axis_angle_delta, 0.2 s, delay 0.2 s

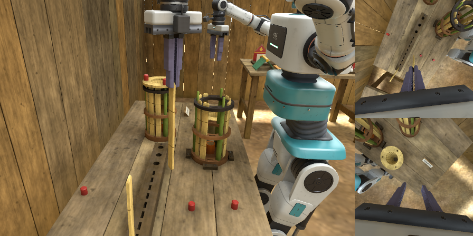R 321 -429 349, 0 0 -100, 51 -86 0, 54. L 478 338 427, 1 1 -100, -81 -58 -1, 5. Base. Camera 418 957 608, 7 -91 -41, -100 -8 2

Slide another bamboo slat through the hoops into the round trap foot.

right position: 0.0 0.0 0.0
left position: -4.2 -8.7 3.8; rotation: -0.03 0.02 1.00 18.0; gripper: 0.0
base: 0.0 0.0 0.0
